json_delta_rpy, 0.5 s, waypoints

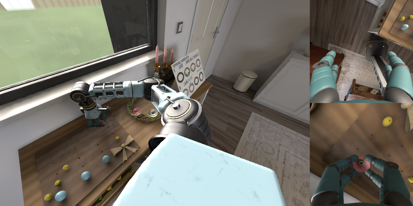R 500 -270 79, 0 0 -100, -41 91 0, 14, tips 19 -14 130, 19 16 130, -19 15 130, -19 -16 130. L 345 306 282, 0 0 -100, 0 -100 0, 112, tips 19 66 131, 19 -66 131, -19 -66 131, -19 66 131. Base. Head -67 45. Camera 85 -74 582, 27 -65 -71, -92 -39 0

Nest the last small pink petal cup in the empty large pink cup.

{"right": {"position": {"x": -88.1, "y": -172.4, "z": 34.7}, "rotation": {"roll": 0.0, "pitch": 0.2, "yaw": -12.2}, "grip": 0.00, "thumb": {"thumb_x": -0.4, "thumb_y": 3.7, "thumb_z": -1.5}, "index": {"index_x": 0.0, "index_y": -9.6, "index_z": -3.7}, "middle": {"middle_x": 0.0, "middle_y": -7.8, "middle_z": -2.9}, "ring": {"ring_x": 0.0, "ring_y": 10.1, "ring_z": -4.0}}, "left": {"position": {"x": 0.0, "y": -0.3, "z": 0.1}, "rotation": {"roll": 0.0, "pitch": -0.1, "yaw": 0.0}}, "base": {"forward": 0.0, "left": -0.1, "turn_left": 0.0}}
